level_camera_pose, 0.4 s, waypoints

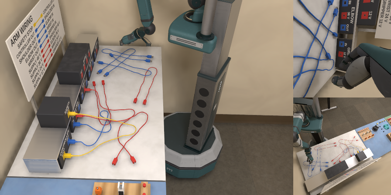R -132 912 1575, -28 69 66, -92 0 -39, 16, tips 15 25 124, 15 69 126, 7 43 74. Base. Camera 1814, 1 66 75, 100 -1 0
R467728644472569566408500461016t500500500i500500500m500500500 B500500500

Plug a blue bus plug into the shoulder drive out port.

R446735639471574561410500456017t499499501
